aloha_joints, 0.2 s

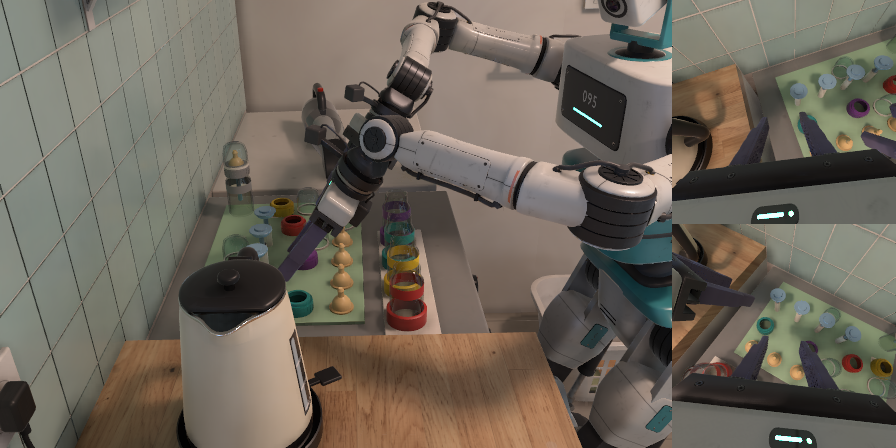R joints 108 16 -101 89 -105 68 67, 605 -2 156, 57 12 -82, 20 -98 0, 58. L joints 93 31 -86 77 -104 64 27, 689 131 143, 55 -21 -81, -36 -93 0, 58. Torso joints 327. Base. Camera 738 1024 679, -12 -87 -47, -99 16 -4
[1.628, 0.546, -1.494, 1.336, -1.816, 1.116, 0.470, 0.45, 1.881, 0.278, -1.764, 1.548, -1.831, 1.187, 1.162, 0.45, 0.327, 0.000, 0.000, 0.000]

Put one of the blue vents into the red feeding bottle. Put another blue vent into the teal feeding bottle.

[1.617, 0.361, -1.510, 1.115, -1.862, 1.083, 0.506, 0.45, 1.856, 0.345, -1.776, 1.467, -1.790, 1.156, 1.033, 0.45, 0.325, 0.000, 0.000, 0.000]
